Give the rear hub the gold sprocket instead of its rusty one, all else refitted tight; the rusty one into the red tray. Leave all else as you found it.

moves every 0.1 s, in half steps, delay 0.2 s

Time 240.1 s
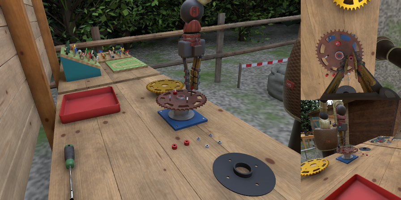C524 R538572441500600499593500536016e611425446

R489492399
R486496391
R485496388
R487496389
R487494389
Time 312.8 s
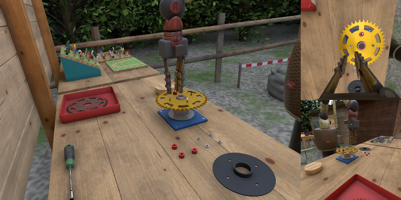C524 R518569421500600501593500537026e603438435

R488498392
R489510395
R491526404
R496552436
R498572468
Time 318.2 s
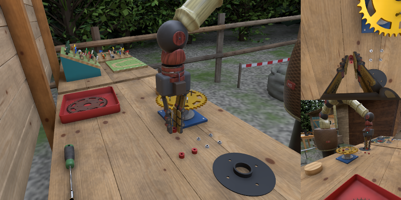C524 R514582387499600500593501537016e599454418

R534436572
R542468596
R548494608
R548496608
R549496606
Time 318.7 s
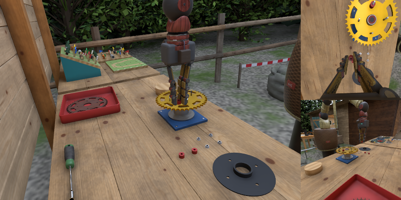C524 R522568405499600500593501537016e606437428

R549496606
R546496602
R544498597
R539500585
R532502571
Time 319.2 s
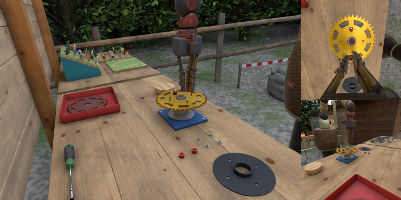C524 R533568430500600500593501537016e612428441

R527510555
R520518541
R509520522
R505518509
R502510501
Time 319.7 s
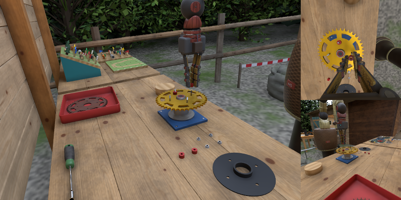C524 R539572442500600500593500537016e613427447

hold
hold
hold
hold
hold
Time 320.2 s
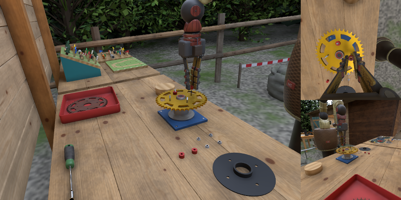C524 R539573442500600500593500537016e612428447

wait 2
R504500502
R505504504
R505508504
R503508504
R502508501
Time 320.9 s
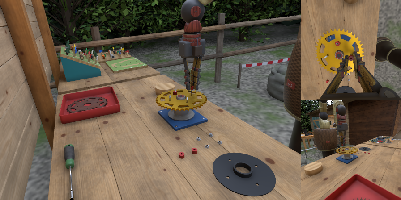C524 R539574443500600500593500537016e612429447

R502508501
hold
hold
hold
hold
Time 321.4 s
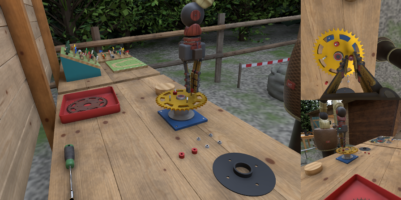C524 R539577443500600500593500537016e611430447

hold
R502508501
R502518501
R504522502
R501516503499500502511
R504510502
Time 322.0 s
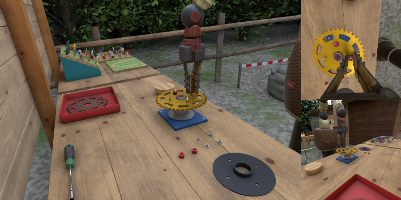C524 R539580443500600500593500537016e610432447

R504502502
hold
hold
hold
hold
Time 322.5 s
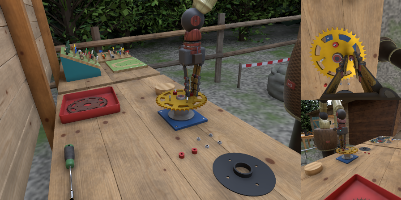C524 R538581443499600500593501537022e609433447

hold
R505494503
R505488503
R504486502
R502484501
R504472502
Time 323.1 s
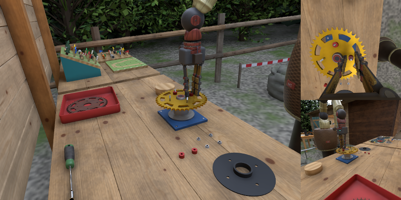C524 R539580443499600500593501537027e610432447

R502454496
R499444475
R495448446
R491468418
R487486398
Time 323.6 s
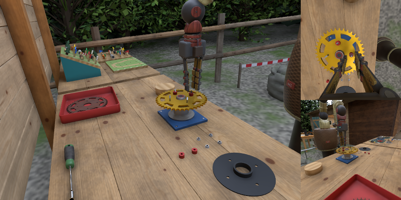C524 R538573441499600500593501537027e613427446

R486496391
R486496391
R487496394
R490496393
R488496392
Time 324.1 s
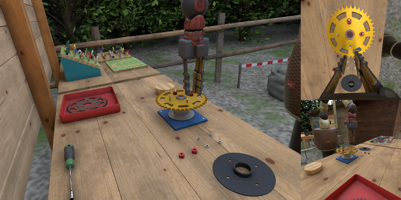C524 R534569414500600501593500537027e612430431

R488498392
R486510396
R488526405
R494552435
R498572468
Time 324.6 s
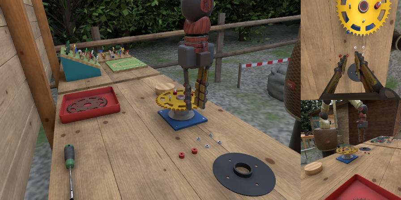C524 R530571387500600501593500537027e609439417

R501578494
R501570503
R503558504
R505548504
R504534502
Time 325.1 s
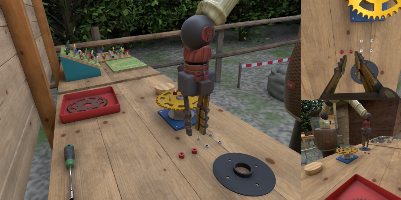C524 R529588380500600501593500537027e604452413

R501522503
R502510501
R501500503
hold
hold
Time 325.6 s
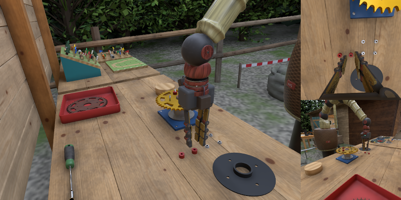C524 R529596380500600500593500537027e602456412

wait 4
R504510502
R504524502
R504534502
R502528501
R502520501
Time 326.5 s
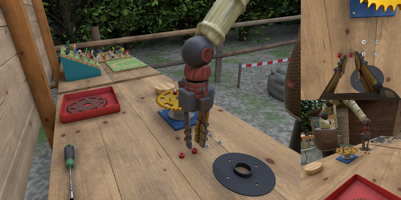C524 R530599380500600500593500537027e601459412

R504512502
R501504503
R501498503
hold
R504496502500500500485
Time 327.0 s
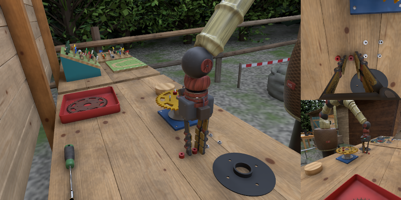C524 R529604380500600500593500537027e600462411

hold
hold
hold
hold
hold
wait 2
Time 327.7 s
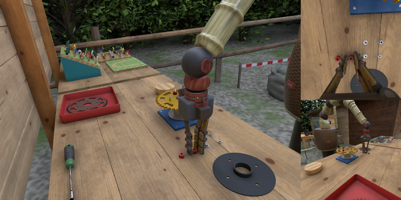C524 R529604380500600500593500537016e600462411

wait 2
R502478501
R502456501
R502430501
R505418504
R503402504
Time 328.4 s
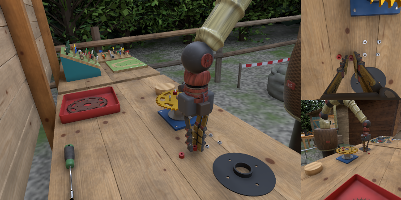C524 R529597380499600500593500537016e602456412

R502394505
R498390514
R494400530
R487430563
R481462591
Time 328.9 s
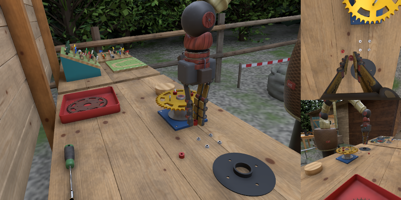C524 R529573382499600500593501537016e608440416

R475486608
R472494609
R475496608
R476496606
R478494600
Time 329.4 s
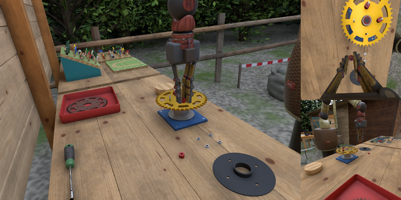C524 R522568407500600500593500537016e606436429

R479496594
R481498582
R483502572
R489510555
R495516538
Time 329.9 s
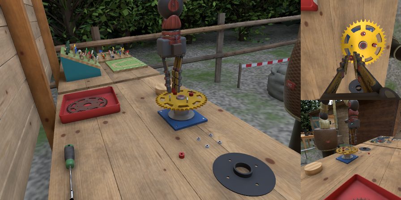C524 R517569429500600500593500537016e603437440

R498520519
R501516507
R503510504
hold
hold
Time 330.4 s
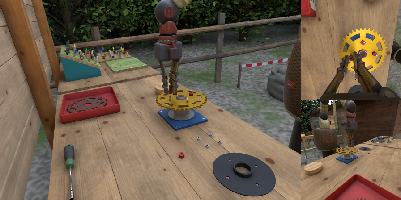C524 R515573433500600500593500537016e601441443

R502496501
hold
hold
hold
hold
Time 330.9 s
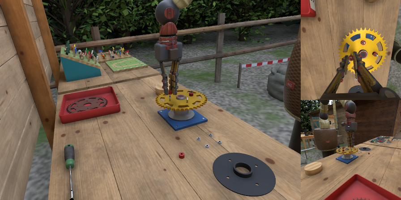C524 R515574433500600500593500537016e600441443

hold
R504498502
R504502502
R504506502
R503508504
R503508504
R504508502
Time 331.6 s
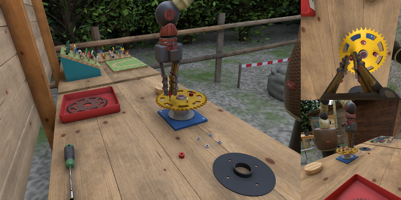C524 R515575433500600500593500537016e600442443

hold
hold
hold
Re495524497
hold
R503502504
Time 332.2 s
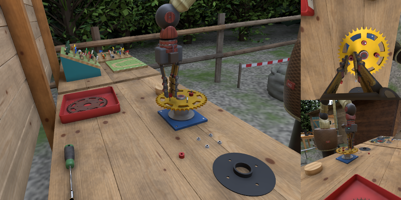C524 R515577433500600500593500537016e600443442

R501512503
R502520501
R502520501
R504514502500500500511
hold
